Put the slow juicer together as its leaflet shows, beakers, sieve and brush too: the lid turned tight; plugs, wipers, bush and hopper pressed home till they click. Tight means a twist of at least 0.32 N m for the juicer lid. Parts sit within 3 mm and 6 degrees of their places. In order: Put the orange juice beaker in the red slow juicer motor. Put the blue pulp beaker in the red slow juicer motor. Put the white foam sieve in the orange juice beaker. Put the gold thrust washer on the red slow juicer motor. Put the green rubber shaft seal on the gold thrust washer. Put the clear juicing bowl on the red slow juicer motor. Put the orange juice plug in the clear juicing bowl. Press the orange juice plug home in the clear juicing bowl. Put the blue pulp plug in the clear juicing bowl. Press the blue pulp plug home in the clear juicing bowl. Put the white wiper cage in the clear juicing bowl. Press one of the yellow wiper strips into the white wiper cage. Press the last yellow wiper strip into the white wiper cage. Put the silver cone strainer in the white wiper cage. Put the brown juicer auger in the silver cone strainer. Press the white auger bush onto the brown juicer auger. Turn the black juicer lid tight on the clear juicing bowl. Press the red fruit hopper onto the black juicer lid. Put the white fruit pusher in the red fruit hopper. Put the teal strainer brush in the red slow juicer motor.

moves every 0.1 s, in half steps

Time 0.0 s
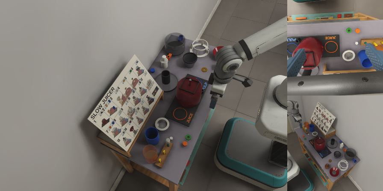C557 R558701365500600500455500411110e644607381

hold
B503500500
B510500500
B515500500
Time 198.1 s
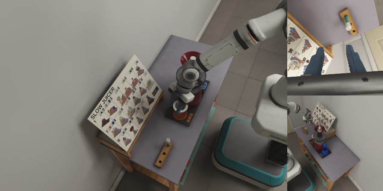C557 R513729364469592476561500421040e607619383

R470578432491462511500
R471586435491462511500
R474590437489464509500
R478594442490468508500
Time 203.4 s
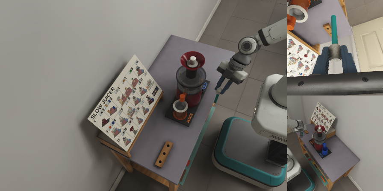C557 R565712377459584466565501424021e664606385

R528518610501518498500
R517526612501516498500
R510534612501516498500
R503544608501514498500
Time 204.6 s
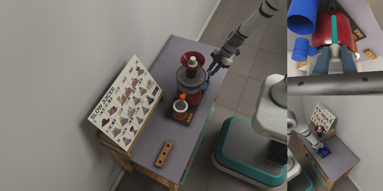C557 R569749431452585477544500410021e627615416

R499568504
R502540501
R503516499
hold
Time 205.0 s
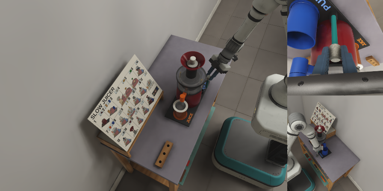C557 R569759431452585477544501410021e619620423

hold
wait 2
R486502496
R475506491499500502500
R472512488
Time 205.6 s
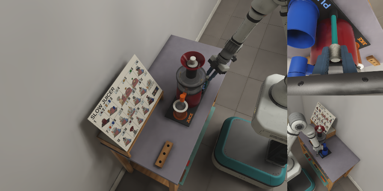C557 R567759430452585477544501410021e617621423

R475514491499500502500
R484514494
R492516497
R500514500
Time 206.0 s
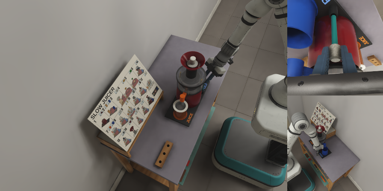C557 R563763429451584477544500410021e613624424

R502512501
R500508500
hold
hold
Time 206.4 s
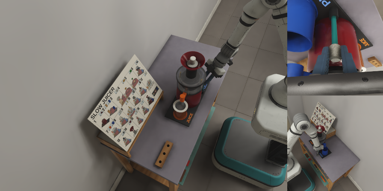C557 R563764429451584477544500410021e612625425

hold
R502514501
R502528501
R500532500
R500522500
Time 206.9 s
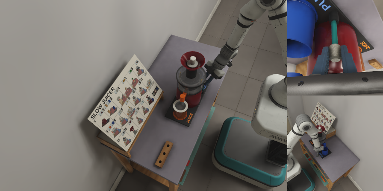C557 R563769429451584477544500410021e609628428

R501510498
hold
R500500500
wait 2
R500500500500500500510
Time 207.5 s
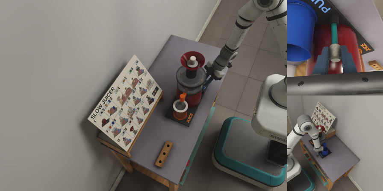C557 R563770429451584477544500410021e608629429

hold
hold
hold
R504492501
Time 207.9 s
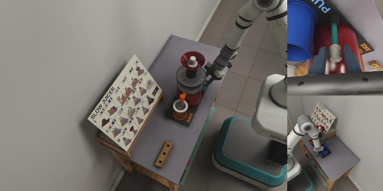C557 R563770429451584477544501410031e608629429

R511480505
R518468509500500500539
R524460511
R528452512
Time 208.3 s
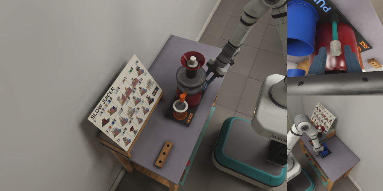C557 R566765430451584477544500410036e614625427

R533442515
R538434518
R542430520
R537438517
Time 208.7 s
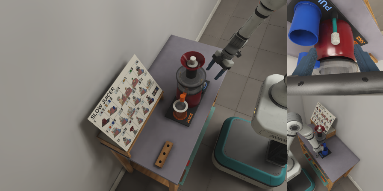C557 R573754433451584477544500410067e627616420

R527452513
R516472508
R507488504
hold
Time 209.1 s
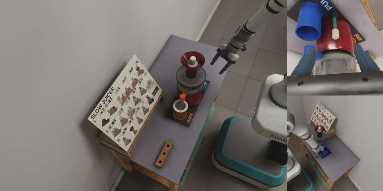C557 R578745436451584477544500410070e634613415

hold
hold
hold
hold
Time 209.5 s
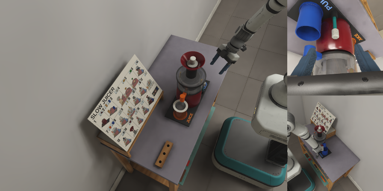C557 R578745436452584477544500410070e634613415

hold
hold
hold
hold
